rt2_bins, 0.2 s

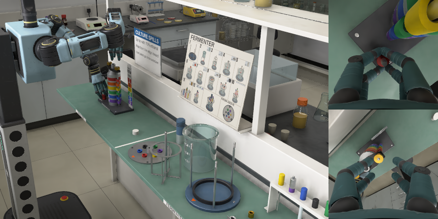R 475 -1 311, 0 0 -100, -59 -81 0, 36, tips 18 -26 131, 19 26 131, -19 26 131, -19 -26 131. L 451 159 40, 18 -28 -94, -62 -77 11, 0, tips 20 1 129, 19 -7 131, -19 -1 129, -19 7 131. Base. Camera -371 -1920 925, 47 79 -41, 86 -51 0

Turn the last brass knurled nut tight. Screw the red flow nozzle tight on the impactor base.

0 128 126 122 128 128 184 171 128 128 128 128 128 128 128 128 128 128 128 128 128 128 128 128 128 128 255 128 128 128 128 128 128 128 128 128 128 128 128 128 128 128
